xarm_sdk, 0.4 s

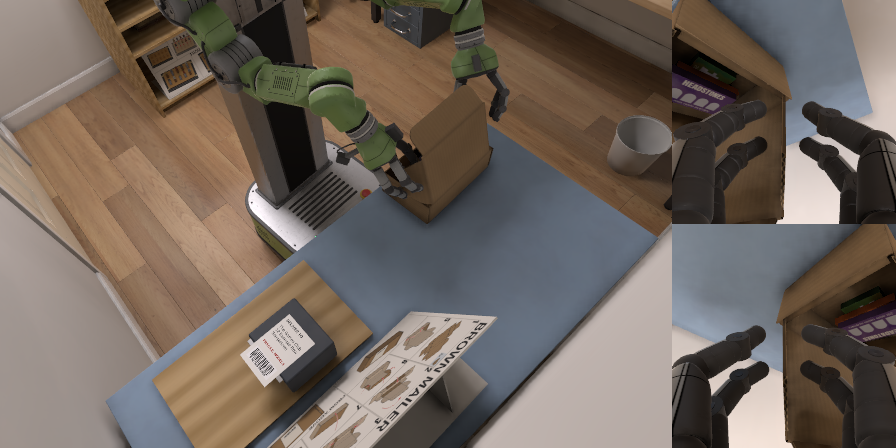R 539 -124 128, 55 24 -80, -62 76 -20, 30, tips 18 -23 146, 18 23 146, -18 23 146, -18 -22 147. L 541 114 127, 55 -25 -80, 62 76 20, 29, tips 19 23 146, 18 -23 147, -18 -23 146, -18 23 147. Base. Camera 902 -592 939, -42 31 -85, 70 71 -9
right.set_servo_cartesian([539.0, -123.8, 128.0, -166.3, 34.7, -132.8])
right.set_gripper_position(200)
right.move_thumb(18.5, -22.7, 146.4)
right.move_index(18.4, 23.0, 146.3)
right.move_middle(-18.4, 22.7, 146.4)
right.move_ring(-18.4, -22.4, 146.7)
left.set_servo_cartesian([541.1, 114.3, 127.3, 166.1, 34.8, 132.4])
left.set_gripper_position(199)
left.move_thumb(18.6, 22.7, 146.2)
left.move_index(18.4, -22.8, 146.6)
left.move_middle(-18.4, -23.1, 146.3)
left.move_ring(-18.4, 22.9, 146.9)
base.move(0.0, 0.0, 0.0)

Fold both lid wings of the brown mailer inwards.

right.set_servo_cartesian([539.1, -123.6, 127.5, -166.2, 34.7, -132.8])
right.set_gripper_position(172)
right.move_thumb(18.5, -19.7, 146.4)
right.move_index(18.4, 20.0, 146.3)
right.move_middle(-18.4, 19.2, 146.4)
right.move_ring(-18.4, -18.4, 146.7)
left.set_servo_cartesian([540.7, 114.1, 126.3, 166.0, 34.8, 132.4])
left.set_gripper_position(164)
left.move_thumb(18.6, 19.7, 146.2)
left.move_index(18.4, -18.8, 146.6)
left.move_middle(-18.4, -20.1, 146.3)
left.move_ring(-18.4, 18.4, 146.9)
base.move(0.0, -0.1, 0.0)
